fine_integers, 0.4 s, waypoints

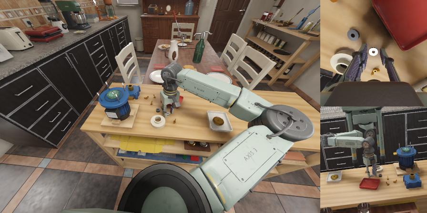R 637 -5 19, 0 0 -100, 47 -88 0, 34. Base. Head 5 47. Camera 236 7 489, 68 6 -73, 9 -100 0
63657,-478,1861,-30440,-7671,32,3420,0,0,0,873,8169

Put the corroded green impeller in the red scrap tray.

63616,97,7943,-30440,-7686,72,3919,-26,-22,-1,878,8168
